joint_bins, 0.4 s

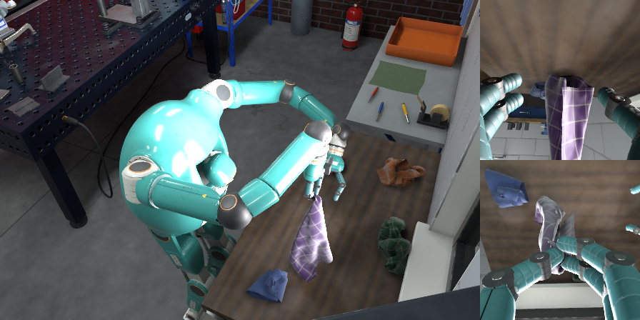R joints 103 33 -59 78 96 -107 -21, 469 -13 1120, 1 0 -100, 0 100 0, 0, tips 0 -5 142, 12 5 144, -12 8 145. L joints 49 63 -44 92 -66 65 23, 467 183 910, 0 -71 -70, 100 0 0, 79, tips 0 48 145, 12 -47 147, -12 -47 147. Torso joints 487. Base. Camera 658 -836 2078, -33 63 -70, 91 42 -4

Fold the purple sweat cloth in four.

128 128 128 128 128 128 128 1 128 128 128 128 128 128 128 128 128 118 132 130 148 122 103 149 136 128 124 128 128 131 128 128 131 128 128 128 128 128
